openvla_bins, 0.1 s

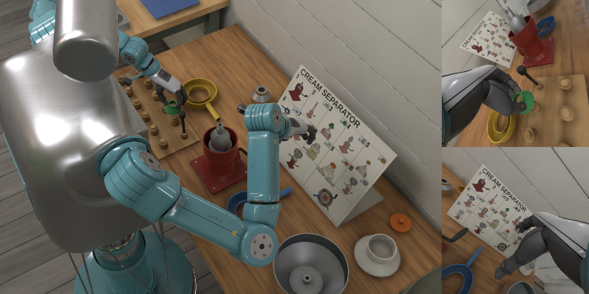R 180 0 1308, 1 61 80, 86 -41 30, 96, tips 15 -12 123, 21 106 124, 4 106 125. L -163 -145 1652, 3 61 79, -96 -20 19, 25, tips 16 -26 124, 22 -65 125, 4 -67 125. Base. Camera 1333, -1 -61 -80

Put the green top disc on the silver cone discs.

128 128 128 128 128 128 255 128 128 128 128 128 128 128 128 128 130 121 118 128 128 128 28 128 128 128 128 128 128 128 128 128 128 128 128
